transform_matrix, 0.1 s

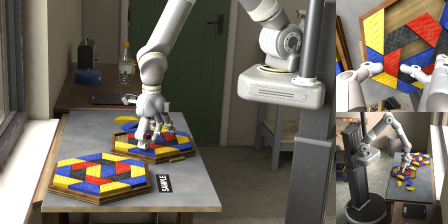R 389 330 886, 0 -5 -100, -2 -100 5, 40, tips 0 -33 158, 30 116 164, 0 30 160, -30 116 165. Base. Camera -270 1809 1465, 36 -89 -28, -92 -39 5
matrix: 1.000 -0.023 0.000 0.389 -0.023 -0.998 -0.052 0.330 0.002 0.052 -0.999 0.886; gripper: 0.040; thumb: 0.000 -0.033 0.158; index: 0.030 0.116 0.164; middle: 0.000 0.030 0.160; ring: -0.030 0.116 0.165
base: 0.000 0.000 0.000

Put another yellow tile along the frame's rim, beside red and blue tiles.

matrix: 1.000 -0.023 0.000 0.389 -0.023 -0.998 -0.052 0.330 0.001 0.052 -0.999 0.885; gripper: 0.042; thumb: 0.000 -0.034 0.158; index: 0.030 0.123 0.158; middle: 0.000 0.031 0.160; ring: -0.030 0.124 0.158
